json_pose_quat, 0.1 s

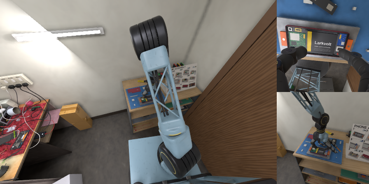R 617 -11 80, 0 -1 -100, 22 -98 1, 67, tips 0 -46 172, 30 124 157, 0 44 174, -30 125 157. Camera 16 193 852, 65 -9 -75, -13 -99 0
{"arm": {"position": [0.617, -0.011, 0.080], "rotation": [0.006, 0.994, 0.109, -0.002], "gripper": 0.067, "thumb": [0.000, -0.046, 0.172], "index": [0.030, 0.124, 0.157], "middle": [0.000, 0.044, 0.174], "ring": [-0.030, 0.125, 0.157]}}

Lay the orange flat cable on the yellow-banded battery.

{"arm": {"position": [0.632, -0.027, 0.079], "rotation": [0.009, 0.969, 0.245, -0.015], "gripper": 0.070, "thumb": [0.000, -0.048, 0.174], "index": [0.030, 0.125, 0.157], "middle": [0.000, 0.045, 0.176], "ring": [-0.030, 0.125, 0.156]}}
